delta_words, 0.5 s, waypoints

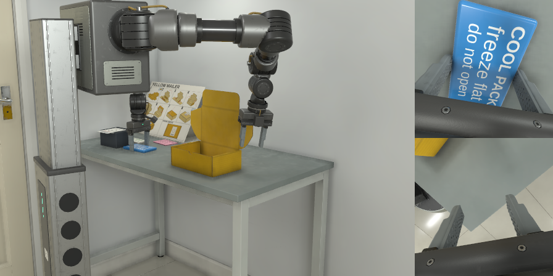R 155 378 1681, -12 98 13, 97 8 24, 60. L -315 510 2203, 0 100 0, -62 0 -79, 84. Base. Camera 525, 0 21 98, 100 0 0

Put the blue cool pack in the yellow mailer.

R right 1 down 1 L right 28 up 53 near 30 cw 1 close 6 B500500500
